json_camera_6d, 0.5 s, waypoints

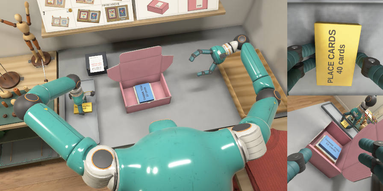R 254 -141 1168, -87 47 12, -49 -83 -26, 65, tips 0 -42 146, 12 40 147, -12 41 146. L -324 63 1296, -1 53 85, 13 84 -53, 52, tips 0 36 145, 12 -33 147, -12 -33 146. Base. Camera 1944, 1 -52 -85
{"right": {"position": [0.254, -0.141, 1.168], "rotation": [0.027, 0.287, -0.958, -0.486, -0.833, -0.263], "gripper": 0.065, "thumb": [0.000, -0.042, 0.146], "index": [0.012, 0.040, 0.147], "middle": [-0.012, 0.041, 0.146]}, "left": {"position": [-0.324, 0.063, 1.296], "rotation": [0.991, -0.107, 0.077, 0.132, 0.840, -0.527], "gripper": 0.052, "thumb": [0.000, 0.036, 0.145], "index": [0.012, -0.033, 0.147], "middle": [-0.012, -0.033, 0.146]}, "base": [0.000, 0.000, 0.000]}

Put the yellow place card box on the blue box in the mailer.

{"right": {"position": [0.254, -0.141, 1.168], "rotation": [0.029, 0.294, -0.955, -0.490, -0.829, -0.270], "gripper": 0.066, "thumb": [0.000, -0.042, 0.146], "index": [0.012, 0.040, 0.147], "middle": [-0.012, 0.041, 0.146]}, "left": {"position": [-0.324, 0.060, 1.291], "rotation": [0.992, -0.101, 0.075, 0.125, 0.839, -0.529], "gripper": 0.035, "thumb": [0.000, 0.021, 0.143], "index": [0.012, -0.024, 0.145], "middle": [-0.012, -0.023, 0.145]}, "base": [0.000, 0.000, 0.000]}
